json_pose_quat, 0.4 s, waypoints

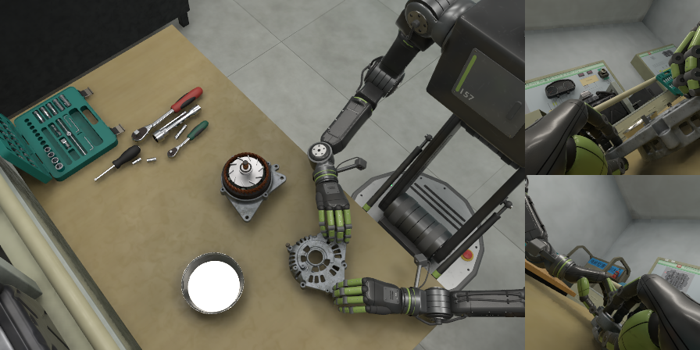R 418 -48 796, 47 69 -55, 28 47 84, 17, tips 14 32 124, 23 64 126, 4 64 124, -12 57 120, -27 57 109. L 519 49 798, 58 -60 -55, -39 38 -84, 13, tips 17 -28 124, 21 -56 124, 3 -58 124, -12 -54 121, -28 -56 109. Camera 855 180 1968, -30 -37 -88, -76 65 -1
{"right": {"position": [0.418, -0.048, 0.796], "rotation": [0.147, 0.248, 0.844, 0.453], "gripper": 0.017, "thumb": [0.014, 0.032, 0.124], "index": [0.023, 0.064, 0.126], "middle": [0.004, 0.064, 0.124], "ring": [-0.012, 0.057, 0.120], "little": [-0.027, 0.057, 0.109]}, "left": {"position": [0.519, 0.049, 0.798], "rotation": [0.175, -0.338, 0.812, -0.442], "gripper": 0.013, "thumb": [0.017, -0.028, 0.124], "index": [0.021, -0.056, 0.124], "middle": [0.003, -0.058, 0.124], "ring": [-0.012, -0.054, 0.121], "little": [-0.028, -0.056, 0.109]}}

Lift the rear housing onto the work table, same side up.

{"right": {"position": [0.419, -0.048, 0.784], "rotation": [0.135, 0.265, 0.854, 0.428], "gripper": 0.001, "thumb": [0.014, 0.069, 0.106], "index": [0.020, 0.040, 0.117], "middle": [0.005, 0.053, 0.121], "ring": [-0.012, 0.054, 0.119]}, "left": {"position": [0.518, 0.047, 0.794], "rotation": [0.170, -0.336, 0.824, -0.424], "gripper": 0.000, "thumb": [0.020, -0.066, 0.108], "index": [0.020, -0.041, 0.118], "middle": [0.004, -0.052, 0.122], "little": [-0.028, -0.056, 0.110]}}
